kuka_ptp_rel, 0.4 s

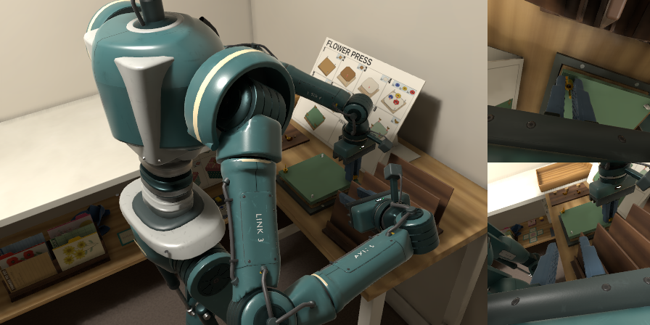R joints -39 34 32 119 -68 79 -83, 267 -278 184, 31 87 -38, 94 -33 1, 32. L joints 68 -16 -99 46 -104 73 -28, 454 -127 50, 0 0 -100, -100 6 0, 11. Torso joints 489. Base. Camera -291 -699 793, 45 66 -60, 79 -61 -9

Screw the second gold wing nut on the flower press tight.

R: PTP_REL {A1 -0.04, A2 0.08, A3 0.18, A4 0.19, A5 0.10, A6 0.01, A7 0.23}
L: PTP_REL {A1 -0.74, A2 0.36, A3 1.87, A4 0.47, A5 -1.96, A6 1.01, A7 11.06}
L: GRIP(38.3)
SET_torso({t1 -1.5})
